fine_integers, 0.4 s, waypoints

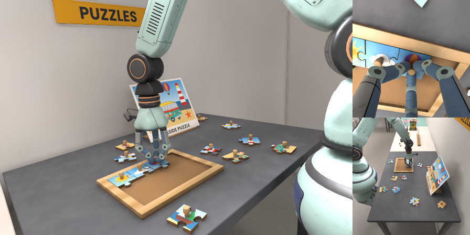R 435 34 34, 0 1 -100, -53 -85 -1, 8, tips 0 -11 146, 10 6 146, -11 6 146. Base. Camera 52 515 292, 51 -83 -23, -86 -51 -8
43454,3391,3406,-30091,8695,34,774,0,-1076,14629,1047,621,14642,-1098,633,14617,0,0,0

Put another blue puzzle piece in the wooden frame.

43460,3450,3335,-30090,8692,32,1722,0,-1662,14649,1520,962,14689,-1562,887,14649,-7,0,0
